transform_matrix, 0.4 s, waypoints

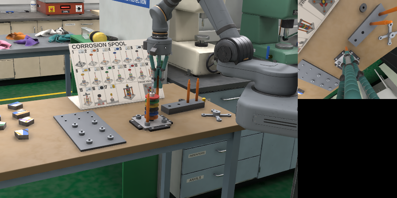R 539 -180 928, 0 1 -100, -66 -75 0, 10. Camera -2 1298 1401, 34 -88 -32, -93 -37 3
matrix: 0.749 -0.662 -0.003 0.539 -0.662 -0.749 0.008 -0.180 -0.007 -0.004 -1.000 0.928; gripper: 0.010

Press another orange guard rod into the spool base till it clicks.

matrix: 0.390 -0.921 0.000 0.572 -0.921 -0.390 0.007 -0.116 -0.007 -0.002 -1.000 0.927; gripper: 0.006
